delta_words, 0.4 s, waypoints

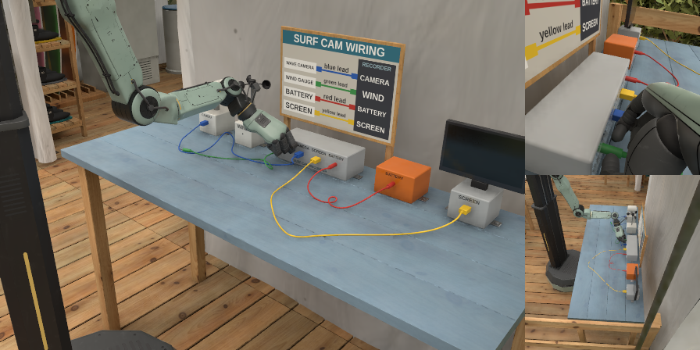R 67 651 1580, 33 89 32, 71 0 -71, 10, tips 22 36 129, 23 76 131, 8 53 81, -13 50 72. Base. Camera 1491, 0 42 91, 100 0 0

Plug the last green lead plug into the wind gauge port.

R right 0 close 2t500501500i500500499m500499508r500498507 B500500500
